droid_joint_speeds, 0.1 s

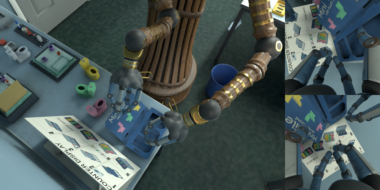R joints -66 38 62 109 -29 -77 -12, 801 -52 197, 72 0 -69, 69 0 72, 105, tips 0 -110 179, 15 0 179, 0 15 179, -15 0 179. L joints 47 53 -82 83 82 -43 13, 852 87 103, 44 -69 -57, -84 -11 -53, 104, tips 0 109 179, 15 0 179, 0 -15 179, -14 0 179. Torso joints 368. Camera 1127 120 1007, -46 -12 -88, -29 96 2

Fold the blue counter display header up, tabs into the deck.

[0.04, -0.02, 0.15, -0.12, 0.08, 0.02, -0.11, 0.46, 0.000, 0.000, 0.000, 0.000, 0.000, 0.000, 0.000, 0.000, 0.000, 0.000, 0.000, 0.000, -0.04, -0.04, 0.01, -0.11, 0.05, 0.03, -0.13, 0.46, 0.000, 0.000, 0.000, 0.000, 0.000, 0.000, 0.000, 0.000, 0.000, 0.000, 0.000, 0.000, 0.000]
